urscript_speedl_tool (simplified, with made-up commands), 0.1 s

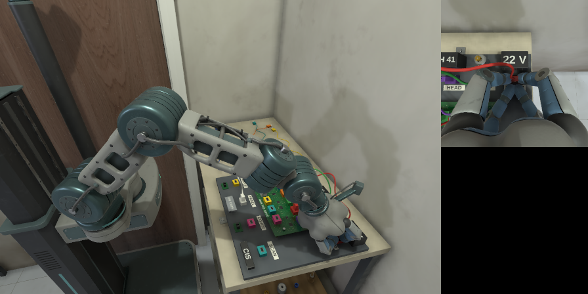R 269 525 357, 51 85 11, -45 37 -81, 9, tips 0 -19 155, 20 0 156, 0 10 151, -9 0 151. Base. Camera 562, -3 56 83, 100 5 0

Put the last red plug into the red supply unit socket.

speedl(in_tool([0.007, -0.007, -0.018, 0.02, -0.04, -0.03]), a=5)
rq_move(255)
set_thumb([0.000, -0.036, 0.021])
set_index([0.059, 0.000, 0.039])
set_middle([0.000, 0.029, 0.016])
set_ring([-0.027, 0.000, 0.018])
set_base([0.000, 0.000, 0.00])
